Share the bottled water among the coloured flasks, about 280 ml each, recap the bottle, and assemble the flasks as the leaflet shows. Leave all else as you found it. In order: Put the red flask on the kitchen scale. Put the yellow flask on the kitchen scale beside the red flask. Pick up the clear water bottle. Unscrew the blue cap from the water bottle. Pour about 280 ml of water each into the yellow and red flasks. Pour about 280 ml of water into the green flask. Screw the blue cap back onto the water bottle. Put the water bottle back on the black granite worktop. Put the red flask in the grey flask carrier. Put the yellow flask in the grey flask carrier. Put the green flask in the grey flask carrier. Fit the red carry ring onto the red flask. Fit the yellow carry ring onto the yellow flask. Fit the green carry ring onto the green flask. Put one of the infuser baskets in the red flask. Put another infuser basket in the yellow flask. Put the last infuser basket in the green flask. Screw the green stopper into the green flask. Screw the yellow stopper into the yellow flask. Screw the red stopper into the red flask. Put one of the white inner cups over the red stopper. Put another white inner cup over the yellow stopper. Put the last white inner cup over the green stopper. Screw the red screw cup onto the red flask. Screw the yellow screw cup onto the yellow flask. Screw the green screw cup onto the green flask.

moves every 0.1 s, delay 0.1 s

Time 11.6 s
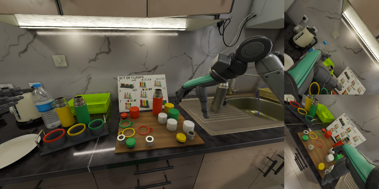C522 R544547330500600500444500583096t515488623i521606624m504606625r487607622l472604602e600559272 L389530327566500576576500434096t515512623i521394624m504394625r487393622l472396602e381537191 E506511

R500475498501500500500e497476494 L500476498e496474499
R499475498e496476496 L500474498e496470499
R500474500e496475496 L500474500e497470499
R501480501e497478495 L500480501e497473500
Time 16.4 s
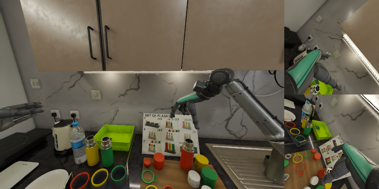C514 R546554348500600499444500583096t515488623i523605624m506606625r490540576l479538576e597564282 L391537345565500576576500435096t515512623i521394624m504394625r487393622l472396602e378532210 E506511

Rl501500494
Rr500500496l501500496
Le501494501
Rr500500498 Le503487502
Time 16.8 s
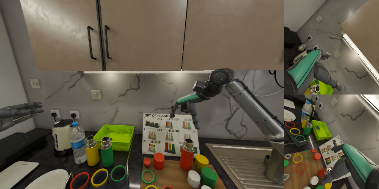C514 R546554348500600499444500583096t515488623i524605624m506606625r490540568l479538561e597564282 L391537345565500576576500435096t515512623i521394624m504394625r487393622l472396602e378531210 E506511

Rr500500499 L500500500e504482502
Le505481503
Le506479504
Rt500502500i500496501m500498500 Le506478505
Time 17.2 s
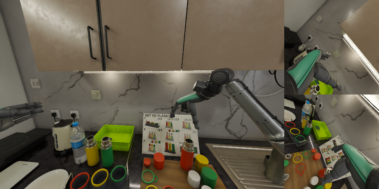C514 R546554348500600499444500583096t515488623i524605624m506606625r490540566l479539560e597564282 L391537345565500576576500435096t515512623i521394624m504394625r487393622l472396602e380523211 E506511

R503504503t500507501i500490501m500493500 L505503501499501501500
R507511507500499500500t500511501i500486501m500488500 L513507502498504502500
R513522512500497500500t500514501i500488500m500488500 L526514504496507504500
R518529517500497500500i500496500m500489500 L536520507494510506500e496502513
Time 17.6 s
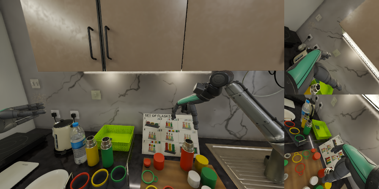C514 R548557350500600499443500582084t515496624i524593626m506597625r490540566l479539560e598567281 L395539346568503573573500432096t515512623i521394624m504394625r487393622l472396602e380521214 E506511

R522535522500497500500t500504500i500497500m500495500 L543524508493512507500
R523538524500496500500t500502500i500498500m500499500 L546526509493513508500
R522538523501496500500t500510500i500493500m500496500r500501498l500501498 L547525508493513508500
R522537522501496500500t500502500i500501500m500499500r500501500l500500499 L547526507493514508500
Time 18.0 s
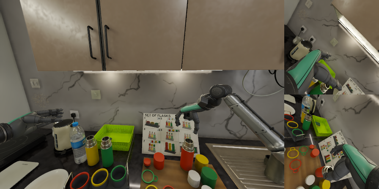C514 R557572359500600499439501579071t515504624i524589626m506591625r490540566l479539560e599571277 L414550349579517559560500420096t515512623i521394624m504394625r487393622l472396602e377523222 E506511

R522536522501496500500i500501500 L547526505494514508500e490519525
R521535521500496500500t500496500l500500501 L547527504494513508500
R517528517 L547526501495512507500e493522526
R512519512501498500500 L546528498495512507500
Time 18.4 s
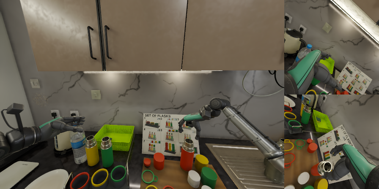C514 R566588368500600499434501576068t515506624i524589626m506589625r490541566l479539559e598574278 L434562351586532540543498410096t515512623i521394624m504394625r487393622l472396602e374532234 E506511

R506509506 L543524495496511506500
L538522494497509506500
R500500499 L539522493498508505500
L543524492499509505500
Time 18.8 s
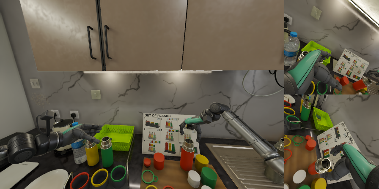C514 R568591370500600500433500575069t515505625i524589626m506589625r490541566l479539560e597574278 L452573348588541525529496404096t515512623i521394624m504394625r487393622l472396602e373542243 E506511

L547524491499509504500
L547524490500508504500
L544521489501505503500
L540517489502503501500
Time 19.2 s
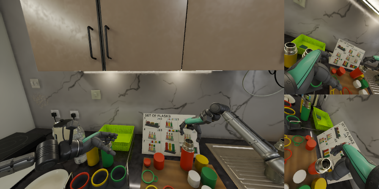C514 R568592370500600500433500575069t515505625i524589626m506589625r490541566l479539560e598574277 L472584344587546514518497402096t515512623i521394624m504394625r487393622l472396602e375555254 E506511

L541514490504501499500
L544513490506498497500e517543519
L539509492507493494500e521547514
L530503496508489492500
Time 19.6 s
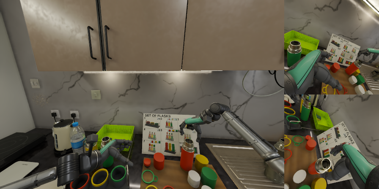C514 R568592370500600500433500575069t515505625i524589626m506589625r490541566l479539560e598574278 L490590340589543517518502402096t515512623i521394624m504394625r487393622l472396602e382573262 E506511

L517499499507486491500
L506497501506484491500
L498497501506483492500
L493498502505483492500
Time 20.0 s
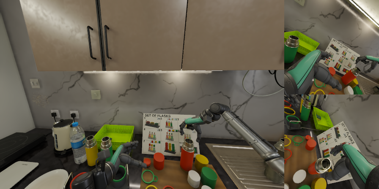C514 R568592370500600500434500575069t515505625i524589626m506589625r490541566l479539560e597574278 L496590340587529540539508408096t515512623i521394624m504394625r487393622l472396602e391590259 E506511

L488499502504483492500
L484500502504483493500e513520486
L481501500504482493500e512517486
L479502499504482494500
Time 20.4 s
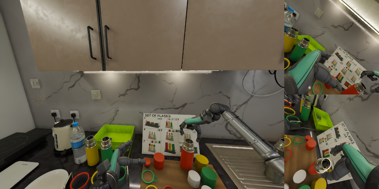C514 R568592370500600500434500575069t515505625i524589626m506589625r490541566l479539560e597574278 L490589342577517562562508422096t515512623i521394624m504394625r487393622l472396602e397599253 E506511

L476503497503482494500
L474505496503482495500
L472505495503482495500e508510486
L470506495502481496500e507508487
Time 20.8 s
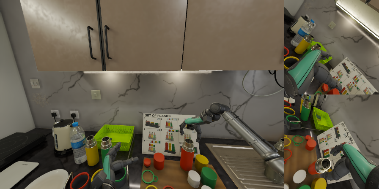C514 R568592370500600500434500575069t515505625i524589626m506589625r490541566l479539560e598574278 L479590341559508581581505441096t515512623i521394624m504394625r487393622l472396602e401605246 E506511

L469507494502481496500e507507488
L470507494502482496500
L474506495502484497500
L480503496502488498500
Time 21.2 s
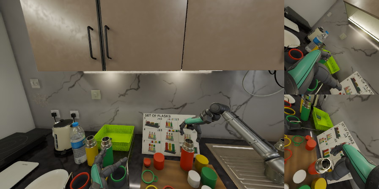C514 R568592370500600500433500575069t515505625i524589626m506589625r490541566l479539560e598574278 L465592339535502594594501465096t515512623i521394624m504394625r487393622l472396602e403607241 E506511

L489502498501493498500
L496501500500497499500
hold
hold
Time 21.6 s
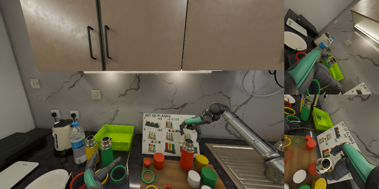C514 R568592370500600500434500575069t515505625i524589626m506589625r490541566l479539560e598574278 L460593338527500596596500473096t515512623i521394624m504394625r487393622l472396602e404608240 E506511

R500505499t500501500i500499500m501498500
R500511499t500504500i500496500m501495500
R500516499
R500517500t500504500i500496500m500495500
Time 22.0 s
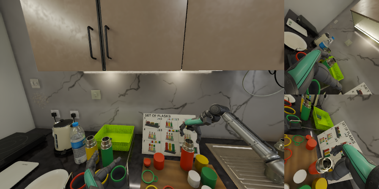C514 R568595370500600500434500575064t515507625i524586626m507586625r490541566l479539560e598576277 L461593338527500596596500473096t515512623i521394624m504394625r487393622l472396602e405608240 E506511

R500517499499500500500t500503500i500499500m500498500
R500514499t501517499i499492500m499492499r500500498l500500498
R500508499t500502500i500499500m500498500r500499500l501500500
Rt501514498i499491499m500492499r500500498l500500499
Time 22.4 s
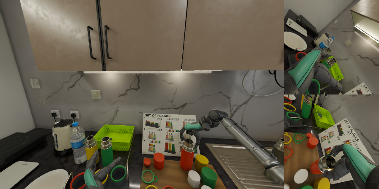C514 R568602370500600499433501575049t516517624i523581626m506580625r490541565l479539559e598579275 L461593338527500596596500473096t515512623i521394624m504394625r487393622l472396602e405608240 E506511

Rt499492500i500502500m500503501r500500501l500500501
Rt499494500m500503500
Rt499491500m500505500
Rt500496500m500502500
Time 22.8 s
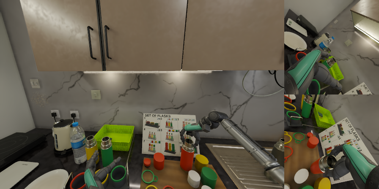C514 R568602370500600499434501575053t515513624i523581626m506581625r490540566l479539559e598579275 L461593338527500596596500473096t515512623i521394624m504394625r487393622l472396602e405608240 E506511

R500500500t500506500i500494500m500493500
R500501500t500509500i500489500m500489500
Rt500505500i500498500m500499500
Rt501517497i500493498m500494498r500500498l500500498
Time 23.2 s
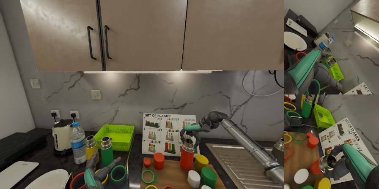C514 R568602370500600499434501575043t515517624i523575626m506575625r490540566l479539560e598579275 L461593338527500596596500473096t515512623i521394624m504394625r487393622l472396602e405608240 E506511

R500500500t503532492i499487497m499488496r500500497
Rt504541485i498480495m499481493l501500497
Rr500500497
Rt504540484i498477494m500478493r500500497l501501498
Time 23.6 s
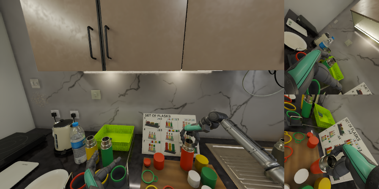C514 R568602370500600499434501575038t515522624i524576625m505576624r491540563l479539557e597579275 L461593338527500596596500473096t515512623i521394624m504394625r487393622l472396602e404608240 E506511

Ri498476494l501500498
Rt504538485i498477494m500479493r499500497l500500498
R500495500t503535487i497480495m500481494l500500498
R500486499t502530490i498484496m500485495r500500497l500500498
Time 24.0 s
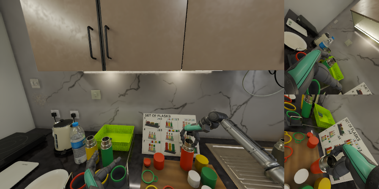C514 R568602370500600499434501575038t515522624i525575625m506575625r490540560l479540555e597578275 L461593338527500596596500473096t515512623i521394624m504394625r487393622l472396602e405608240 E506511

R499474495t502526492i498486497m500487496r500501497l500501498
R499462486t502523494i498488498m500489497l500501498
R497458475t502521495
R496461465t501520495i498489498m500490497r500501499l500501499
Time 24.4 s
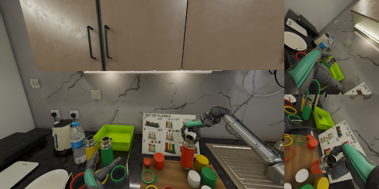C514 R568590366500600499434500575039t515521624i524575625m506575625r490541557l478541552e601575274 L461593338527500596596500473096t515512623i521394624m504394625r487393622l472396602e405608240 E506511

R496467458l500501499
R496471455t502524494i499488498m500489497r500501499
R495475454t502529491i498484497m500486496r499501499
R495477454t503533489i498482496m500484495e519496479
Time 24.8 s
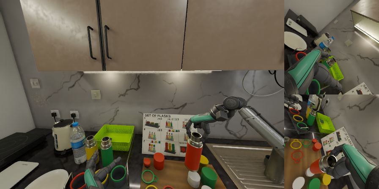C514 R566576348500600500434500575039t515521624i524575625m506575625r490542556l478542551e608575266 L461593338527500596596500473096t515512623i521394624m504394625r487393622l472396602e404608240 E506511

R496482460499500500500
R497487470i498483496r500501500
R498492483t503532490
R499497493t503530491i498484497m500485496
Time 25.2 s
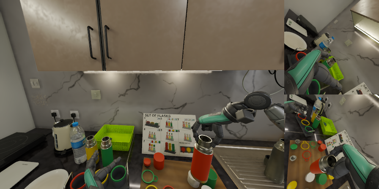C514 R564569333500600500434500575039t515521624i524575625m506575625r490543556l478542551e613574261 L461593338527500596596500473096t515512623i521394624m504394625r487393622l472396602e404608240 E506511

Rt502528492i498485497m500486496
Rt502526493i498486497m500487497
Rt502524494i498487498m500488497
Rt502521495i498489498m500490498 B500501500
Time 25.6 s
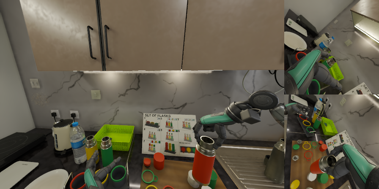C514 R564569332500600499434501575039t515521624i524575626m506575625r490543556l478542551e613574260 L461593338527500596596500473096t515512623i521394624m504394625r487393622l472396602e404608240 E506511

Rt502520495m500490497 B500505500
Ri499490498m500491497 B500510500
Rt502521495i499489498m500490497 B500515500
R496498500t502525493i499487497m500488496 B500521500
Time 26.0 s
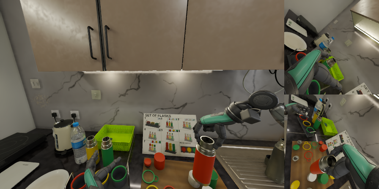C514 R564569332500600499434500575039t515521624i524575626m506575625r490543556l478542551e612574260 L460593338527500596596500473096t515512623i521394624m504394625r487393622l472396602e403608240 E506511

R497498500t502527492i498486496m500487496 B499526500
Rt502528492i498485497 B499531501
Rm500487496 B500535501
Rt503530491i498484497m500486496 B501540500
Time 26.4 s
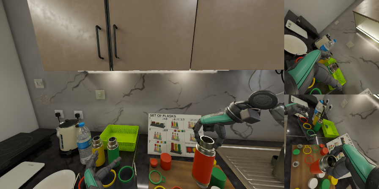C514 R564569332500600499434500575039t515521624i524575625m506575625r490543556l478542551e611574261 L460593338527500596596500473096t515512623i521394624m504394625r487393622l472396602e402608240 E506511

B500544500
Rt502529492i498485497 B500548500
Rt502528492i498486497m500487496 B500551501
Rt502527493 B500554501
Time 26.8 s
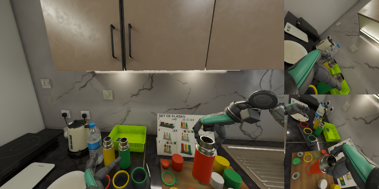C514 R564569332500600499434501575039t515521624i524574626m506575625r490543556l478542551e610574261 L460593338527500596596500473096t515512623i521394624m504394625r487393622l472396602e401608240 E506511

Rt502525493i498487497m500488497 B500556500
Rt502524494i499488497m500489497 B500559500
Rt502523494 B500561500
B500562501
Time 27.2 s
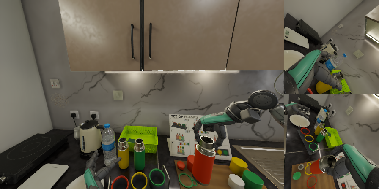C514 R564569332500600499434500575039t515521624i524575625m506575625r490543556l478542551e610574261 L460593338527500596596500473096t515512623i521394624m504394625r487393622l472396602e401608240 E506511

Rt502524494 B500563501
Rt502525493i498487497m500488496 B500564501
Rt502526492i498486497 B500564500
B500563500
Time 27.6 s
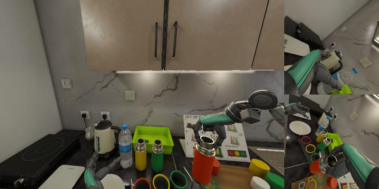C514 R564569332500600499434501575039t515521624i524574625m506575625r490543556l478542551e610574261 L461593338527500596596500473096t515512623i521394624m504394625r487393622l472396602e401608240 E506511

Rt503528492m500487496 B500562501
Rt503529492i498485497 B500561501
Rm500486496 B500559500
B500557500
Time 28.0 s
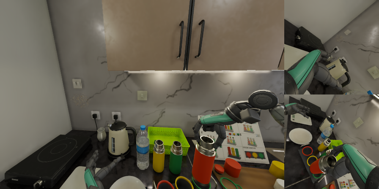C514 R564569332500600499434501575039t515521624i524574625m506575625r490543556l478542551e610574261 L461593338527500596596500473096t515512623i521394624m504394625r487393622l472396602e402608240 E506511

Rt502527492i498486497m500487496 B500555501
B499552501
Rt502525493m500488496 B500548500
B500544500
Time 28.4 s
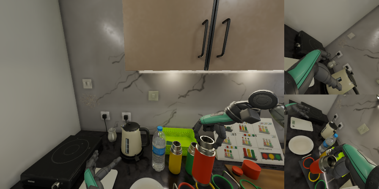C514 R564569332500600499434501575039t515521624i524575625m506575625r490543556l478542551e611574260 L461593338527500596596500473096t515512623i521394624m504394625r487393622l472396602e403608240 E506511

B500540500
B500536500
B500531500
B500526501
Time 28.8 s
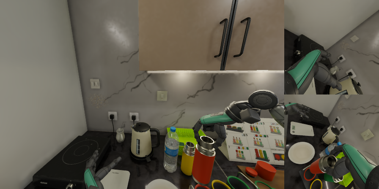C514 R564569332500600499434501575039t515521624i524575625m506575625r490543556l478542551e612574260 L461593338527500596596500473096t515512623i521394624m504394625r487393622l472396602e403608240 E506511

B500521501
B500516500
B500511500
B500506500
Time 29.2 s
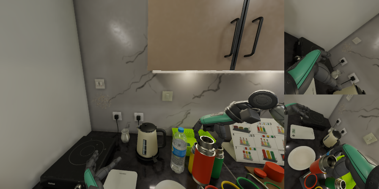C514 R564569332500600499434501575039t515521624i524575625m506575625r490543556l478542551e614574260 L461593338527500596596500473096t515512623i521394624m504394625r487393622l472396602e405608240 E506511

hold
hold
hold
hold
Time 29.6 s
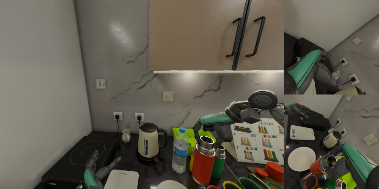C514 R564569332500600499434501575039t515521624i524575625m506575625r490543556l478542551e613574260 L461593338527500596596500473096t515512623i521394624m504394625r487393622l472396602e404608240 E506511

hold
R498498500
R493496501
R485495504
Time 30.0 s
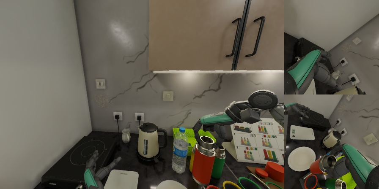C514 R564569333500600499434501575039t515521624i524575625m506575625r490543556l478542551e613574261 L461593338527500596596500473096t515512623i521394624m504394625r487393622l472396602e405608240 E506511

R470499508
R457505511
R450510512
R448512512
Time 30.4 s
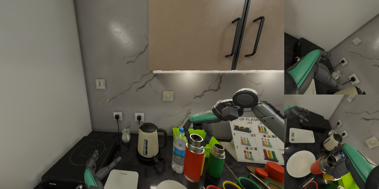C514 R550570336500600499434501575039t515521624i524575625m506575625r490543556l478542551e605575270 L461593338527500596596500473096t515512623i521394624m504394625r487393622l472396602e404608240 E506511

R448513512
R450513512
R450514512
R449514513
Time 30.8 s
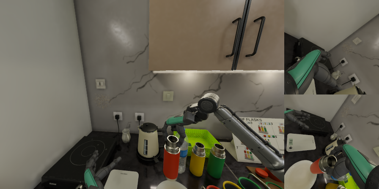C514 R528576342500600499434501575039t515521624i524575625m506575625r490543556l478542551e593576280 L461593338527500596596500473096t515512623i521394624m504394625r487393622l472396602e405608240 E506511

R449514513
R449513512
R450513512
R450514512
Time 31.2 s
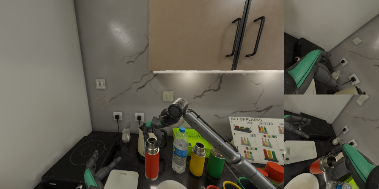C514 R506582347500600499433501575039t515521624i524575625m506575625r490543556l478542551e578577287 L461593338527500596596500473096t515512623i521394624m504394625r487393622l472396602e405608240 E506511

R449514513
R449514513
R449514513
R450513512501500500500
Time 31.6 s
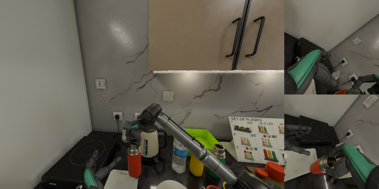C514 R484589352501600499433501575039t515521624i524575625m506575625r490543556l478542551e561575292 L461593338527500596596500473096t515512623i521394624m504394625r487393622l472396602e405608240 E506511

R451513512e464481508
R454513511e469472509
R465509509e476475506
R476506506e483484502
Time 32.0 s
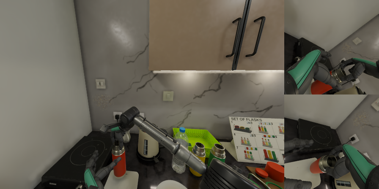C514 R464595357502600499433502574039t515521624i524575625m506575625r490543556l478542551e547565294 L461593338527500596596500473096t515512623i521394624m504394625r487393622l472396602e405608240 E506511

R489502504e491491501
R497500501500500501500
hold
R501499500
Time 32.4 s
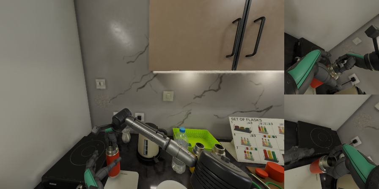C514 R460596359501600499433501574039t515521624i524575625m506575625r490543556l478542551e545563295 L461593338527500596596500473096t515512623i521394624m504394625r487393622l472396602e405608240 E506511

R501499500
R501503500
R501507500e503499501
R501508500e504496502
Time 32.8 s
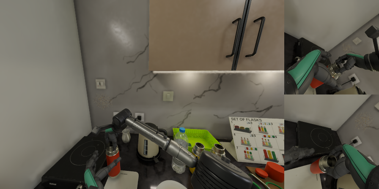C514 R460597359501600499433501574039t515521624i524575625m506575625r490543556l478542551e546564295 L461593338527500596596500473096t515512623i521394624m504394625r487393622l472396602e405608240 E506511

R501507501e504498501
R501504500e502500500
hold
hold
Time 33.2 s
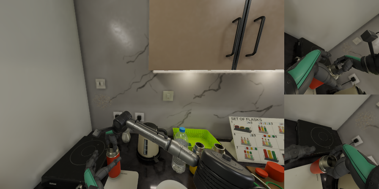C514 R460599359501600499433501574039t515521624i524574625m506575625r490543556l478542551e547563295 L461593338527500596596500473096t515512623i521394624m504394625r487393622l472396602e404608240 E506511

R500501500t502527492i497486497
Rt502520495i498490498m501491498 L501500499
Rt500507499i500496500m500497500 L507500496
R500500500t500499500i501500500m500501500e502496501 L515500491
